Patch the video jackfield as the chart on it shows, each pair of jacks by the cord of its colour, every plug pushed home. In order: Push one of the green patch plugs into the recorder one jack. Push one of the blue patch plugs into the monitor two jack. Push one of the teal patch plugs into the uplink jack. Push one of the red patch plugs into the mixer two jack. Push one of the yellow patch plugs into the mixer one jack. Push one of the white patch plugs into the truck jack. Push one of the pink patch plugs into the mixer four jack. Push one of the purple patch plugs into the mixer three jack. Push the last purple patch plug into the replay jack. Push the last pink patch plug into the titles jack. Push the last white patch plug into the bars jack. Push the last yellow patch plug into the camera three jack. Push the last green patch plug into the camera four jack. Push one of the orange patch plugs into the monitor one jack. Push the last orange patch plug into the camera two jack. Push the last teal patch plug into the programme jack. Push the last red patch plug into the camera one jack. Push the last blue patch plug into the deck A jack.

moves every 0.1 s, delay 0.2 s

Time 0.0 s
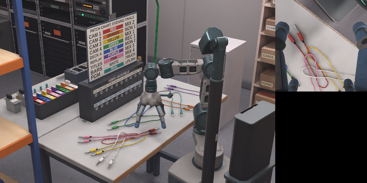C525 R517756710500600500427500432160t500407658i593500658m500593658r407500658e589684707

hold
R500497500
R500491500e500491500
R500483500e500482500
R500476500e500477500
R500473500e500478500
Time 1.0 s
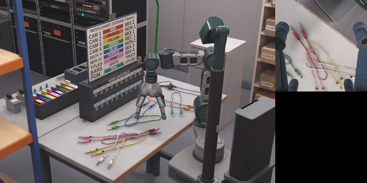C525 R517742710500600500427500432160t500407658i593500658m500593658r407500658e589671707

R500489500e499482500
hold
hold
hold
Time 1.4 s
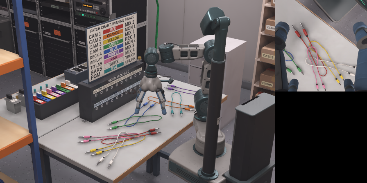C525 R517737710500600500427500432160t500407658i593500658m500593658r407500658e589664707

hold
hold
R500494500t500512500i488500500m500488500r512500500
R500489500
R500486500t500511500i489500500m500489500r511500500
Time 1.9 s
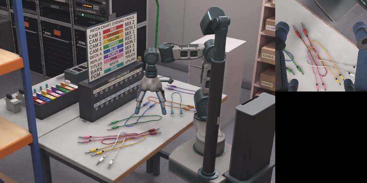C525 R517736710500600500427500432160t500409658i591500658m500591658r409500658e589664707

R500485500t500510499i490500499m500490499r510500499
R500490500t500511500i490500500m500490500r510500500
Rt500511500i489500500m500489500r511500500
Rt500512500i489500500m500489500r511500500
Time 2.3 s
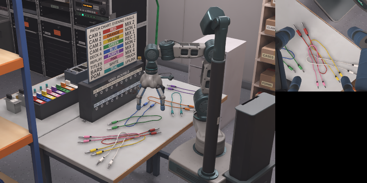C525 R517731710500600500427500432136t500423658i578500658m500578658r422500658e589664707

R500500500t500511500i489500500m500489500r511500500
Rt500511500i489500500m500489500r511500500
Rt500512500i489500500m500489500r511500500
Rt500512500i489500500m500489500r511500500
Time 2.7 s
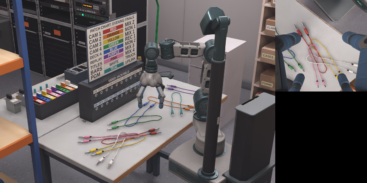C525 R517730710500600500427500432110t500437658i566500658m500566658r434500658e589664707

Rt500512500i489500500m500489500r511500500 B508500507
Rt500512500i488500500m500488500r512500500 B523500519
Rt500512500i488500500m500488500r512500500 B538501532
R497501501t500513500i487500500m500487500r513500500 B546502540
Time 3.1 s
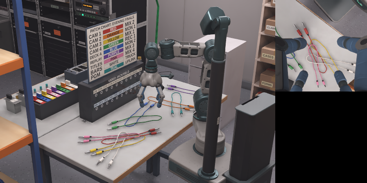C525 R515730710500600500428500431083t500451658i553500658m500553658r447500658e585664710

Rt500513500i487500500m500487500r513500500 B548502541
Rt500513500i487500500m500487500r513500500 B543501535
Rt500513500i487500500m500487500r513500500 B532501525
Rt500508499i487500499m500487499r513500499 B516500512
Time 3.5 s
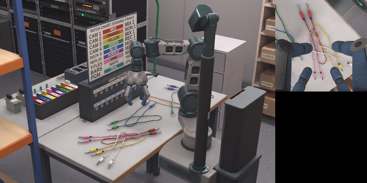C525 R492730715500600500437500422049t500469658i537500658m500537658r463500658e564664722

R502499499t500506499i487500499m500487499r513500499
Rt500505498i493500497m500493497r507500497
Rt500502500i498500500m500498500r502500500
Rt500504498i494500497m500494497r506500497
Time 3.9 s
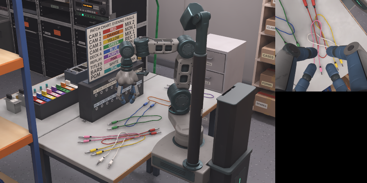C525 R489730715500600500439500421028t500477657i524500657m500524657r476500657e560664724

Rt500510495i483500492m500483492r517500492
Rt500499501i500500501m500500501r500500501
Rt500503499i495500498m500495498r505500498
Rt500494504i508500505m500508505r492500505
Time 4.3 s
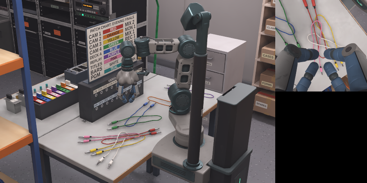C525 R488730716500600500439500421008t500485654i513500652m500513652r487500652e560664724

Rt500501500i499500500m500499500r501500500
Rt500496502i504500503m500504503r496500503
Rt500498501r497500502 B499500502
Ri503500502m500503502 B494500510
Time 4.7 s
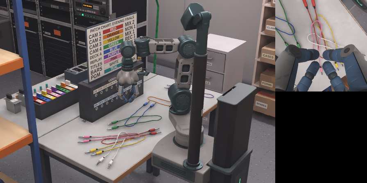C525 R488730716500600500439500421016t500482656i517500655m500517656r483500656e560664724

B487500524
B479499539
B472499550
R500500498 B467498559
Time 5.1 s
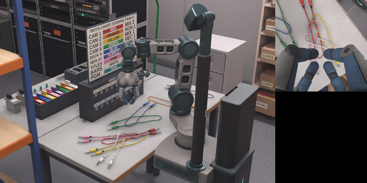C525 R490730707500600500444500417021t500480657i520500657m500520657r480500657e561664720

B463498566
B460497571
B459497572
B459497571
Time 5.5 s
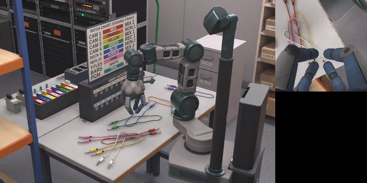C525 R500730676500600500464500407021t500480657i520500657m500520657r480500657e565664707

B461498566
B465498560
B471498552
B477499541
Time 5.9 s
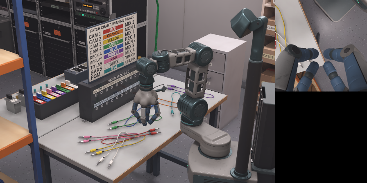C525 R514730655500600500481500402021t500480657i520500657m500520657r480500657e573664696

R499500501 B484499526
B492500513
R499500502 B498500502
B500500492
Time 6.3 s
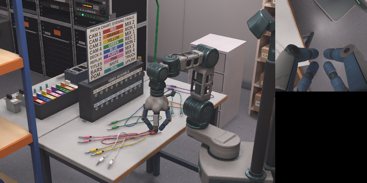C525 R522730645500600500490500400021t500480657i520500657m500520657r480500657e577664691

B501500483
B501500474
B500500466
B500500458
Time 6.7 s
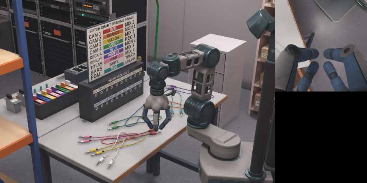C525 R521730651500600500484500401021t500480657i520500657m500520657r480500657e579664693

B500500451
R499500501 B500500445
R500500501 B500500439
B500500433
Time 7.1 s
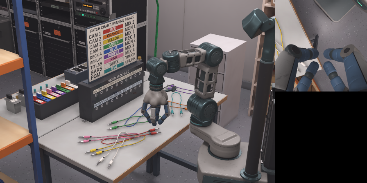C525 R521730667500600500469500405021t500480657i520500657m500520657r480500657e585664698

B500500428
B500500424
B500500421
B500500419
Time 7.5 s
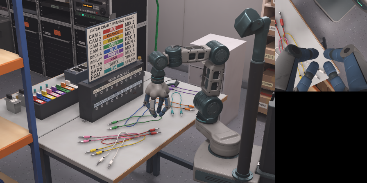C525 R525730685500600500452500413021t500480657i520500657m500520657r480500657e594664705

B500500419
B500500418
B500500419
B500499420
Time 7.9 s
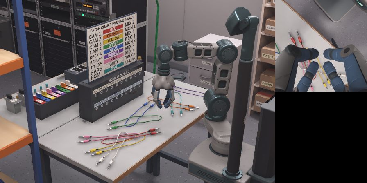C525 R536730710500600500429500429021t500480657i520500657m500520657r480500657e607664709

B500499423
B500499426
B499499431
B499499436
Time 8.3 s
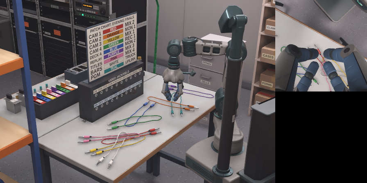C525 R549730725500600500416500445021t500480657i520500657m500520657r480500657e619664710

B500499442
B500499449
B500499456
B500499464
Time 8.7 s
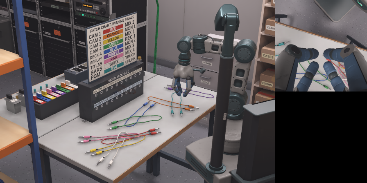C525 R563730737500600500407500463021t500480657i520500657m500520657r480500657e629664709

B500499471
R499500500 B500499480
B500499488
B500499498
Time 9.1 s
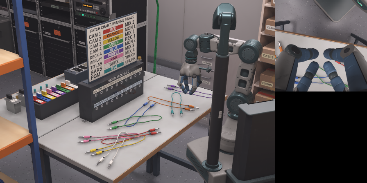C525 R570730741500600500404500470021t500480657i520500657m500520657r480500657e633664708

B504499509
B512500523
R499501501 B520500539
R498501501 B527501554
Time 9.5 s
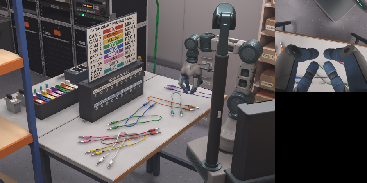C525 R568730742500600500405500469021t500480657i520500657m500520657r480500657e632664710

B532502566
R499500500 B536502575
R499500500 B540503578
B541503581
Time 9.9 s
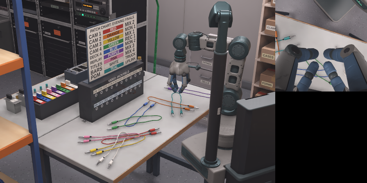C525 R546730746500600500413500451021t500480657i520500657m500520657r480500657e618664724

B541504580
B539504576
B536503568
B532503558
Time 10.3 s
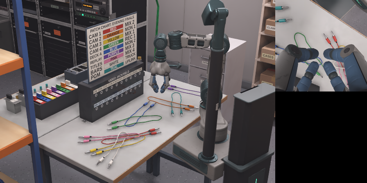C525 R521730744500600500426500433021t500480657i520500657m500520657r480500657e596664739

B526502547
B518502533
B510502518
R502499500
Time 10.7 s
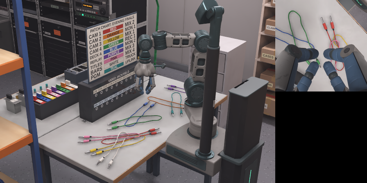C525 R508730740500600500435500424021t500480657i520500657m500520657r480500657e580664746

hold
R501500501
hold
hold
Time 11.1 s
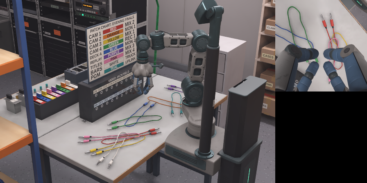C525 R507730740500600500436500423021t500480657i520500657m500520657r480500657e579664746

hold
R498502502499502500500 B500500500
R495504504499505500500
R491507507498508500500
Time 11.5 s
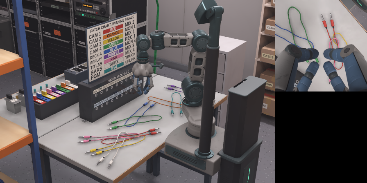C525 R507731740500600499435500424021t500480657i520500657m500520657r480500657e579664746

R487510510497511500500
R484514514496515500500
R481516516495517501500
R478518518495519502500
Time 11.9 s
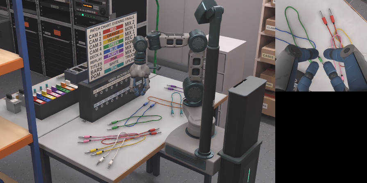C525 R502735744500600496424497436021t500480657i520500657m500520657r480500657e573664746

R476520519495521502500
R475521520495521502500
R475521520495521503500
R475521520495521504500
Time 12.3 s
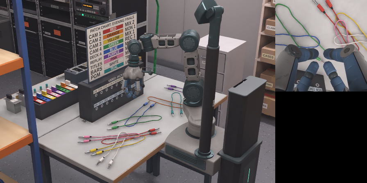C525 R492743752496599488408492461021t500480657i520500657m500520657r480500657e563665749

R476521520495521504500
R477519519496519504500
R479517517497517504500
R483514514498514503500
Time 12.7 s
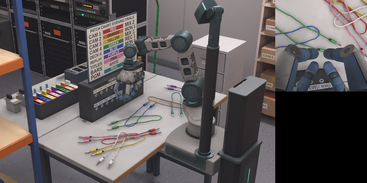C525 R480753761487598483401485494021t500480657i520500657m500520657r480500657e555668753

R486512511498512503500
R490508507499508502500
R494505505500505502500
R497502502500503501500
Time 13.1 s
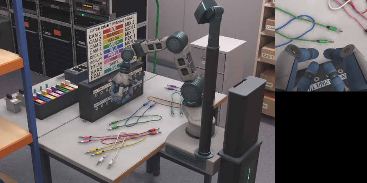C525 R475757765481597483402482509021t500480657i520500657m500520657r480500657e551669756

hold
R500500500
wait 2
R499503499499500502500
R498507497497501504500
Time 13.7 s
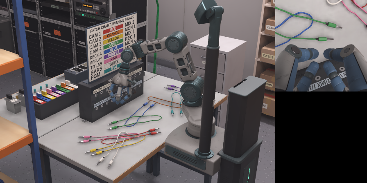C525 R474758765480597483402482511021t500480657i520500657m500520657r480500657e550669756

R498512496496502505500
R496515495495502507500
R495520493493502510500
R494524492491503511500
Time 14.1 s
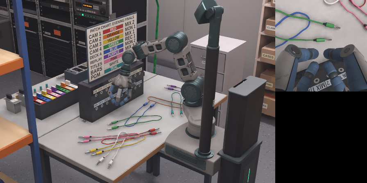C525 R473762764474595480404477514021t500480657i520500657m500520657r480500657e551670758

R494527492491503512500
R494528492492503512500
R496526493493503510500
R498524496495502507500
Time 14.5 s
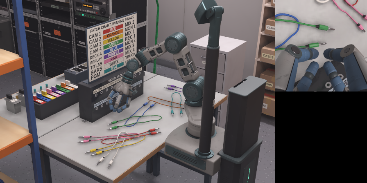C525 R470772760459586470409464521021t500480657i520500657m500520657r480500657e549673762

R499521498
R500517499
R500512500
R500510500e498507503
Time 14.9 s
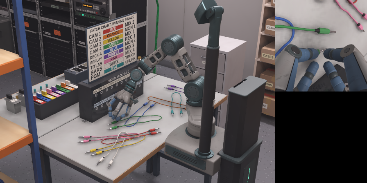C525 R469781758452581466413458525021t500480657i520500657m500520657r480500657e545677766

R500508500
R500506500
R500506500
hold
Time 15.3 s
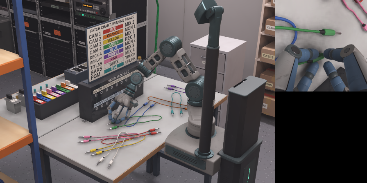C525 R469784758451581466413458525020t500481657i520500657m500520657r480500657e544679767

Rt500498501
hold
Rr498500501
R500503500t500497501
R500501500t500498501i495500500m500495500
hold
Ri498500500m500497500r499500501
Rt500508497i489500494m500489494r512500495
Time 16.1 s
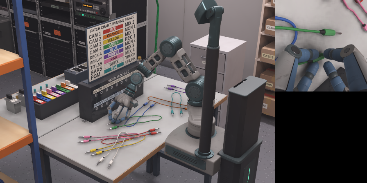C525 R468784758452581467413458525019t500480657i518500657m500519658r480500657e544679767

Rt500516491i478500485m500478485r525500486
R500501500t500521487i471500479m500471479r532500479
Ri477500483m500477483
Rt500515493i484500490m500484490r524500486
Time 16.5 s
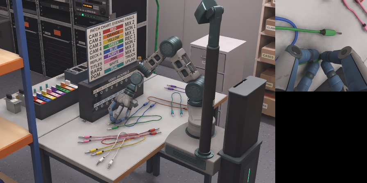C525 R469785758452581467413458525006t500483655i509500653m500509653r483500656e544679767

Rt500508497i492500496m500492496r515500492
Rt500507497i494500497m500494497r514500493
hold
Ri492500496
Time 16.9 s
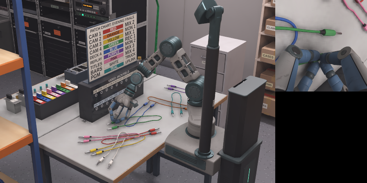C525 R468785758452581466413458525007t500483656i510500653m500509653r483500656e544679767

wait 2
R500497500
R500493500
R500485500
R501477500500502500500
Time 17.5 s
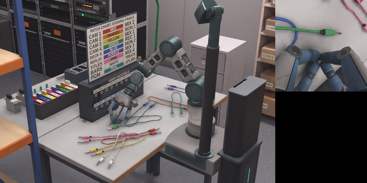C525 R468783758452581467413458525008t500483656i510500654m500510654r482500656e545679767

R504470503500505500500
R508466506500509500500
R514468514500514500500
R521472520500519499500t500510495i490500494m500491494r517500491
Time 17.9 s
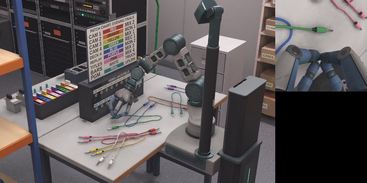C525 R470773759450581469414458530008t500483656i510500654m500510654r482500656e553673762

R525478524500521499500t500511494i489500493m500489493r519500490
R526484525500522499500t500513493i486500491m500486491r522500488
R526490526500523499500t500515492i483500489m500483489r525500485
R526494526500523499500t500517491i480500487m500480487r528500483
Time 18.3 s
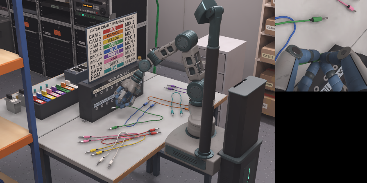C525 R480762770443581487428459555007t500483656i510500653m500509653r483500656e569667756

R527497526500524499500t500519489i477500484m500477484r530500480
R527500527500524499500t500519489i476500483m500477483r531500479
R526501527500523499500t500518489
R526501527500523498500m500477483
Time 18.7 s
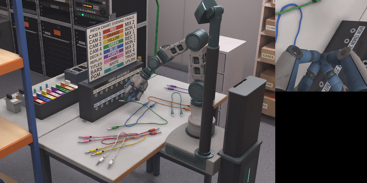C525 R491760782443582507451460577004t500485655i509500653m500509653r486500655e579665750

R526502526500524498500
R525503526500524499500e510500498
R518507528500522499500e501501505
R510511529500518499500
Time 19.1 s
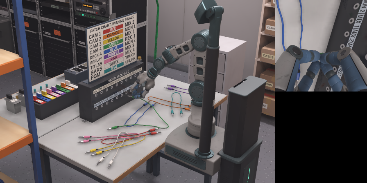C525 R502761794450583525479461590005t500485655i509500653m500509653r486500655e584664748

R496515525500511499500
R486515520
R486513513500501500500
R489508508
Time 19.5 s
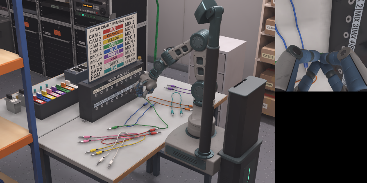C525 R502767805456584533495461592005t500485655i509500653m500509653r485500655e577665753

R495503504
Rt500514492i483500489m500483489r522500486
R500500500t500508496i491500495m500491495r514500492
Rt500507497i494500497m500494497r512500494
